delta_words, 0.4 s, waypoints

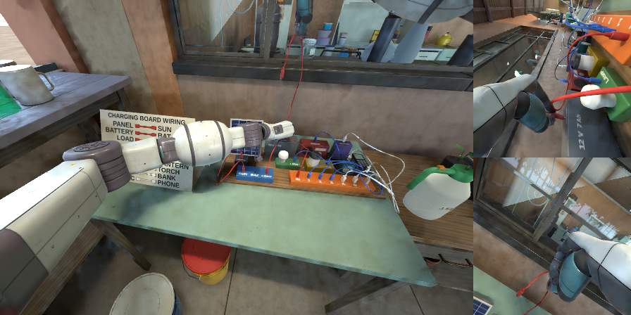R 203 65 691, 5 96 29, 12 -29 95, 0, tips 24 48 134, 28 64 136, 9 56 80. L 213 441 680, 25 56 79, -92 39 2, 0, tips 16 -53 151, 24 -71 156, 9 -56 79. Base. Camera 585, 0 66 75, 100 0 0

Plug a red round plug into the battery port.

R down 1 away 2 tipaway 0t501505497i501496497m500500500 L left 4 down 13 away 2 tipnear 1 tipright 4 open 1t507491497i503520493m500500500 B500500500
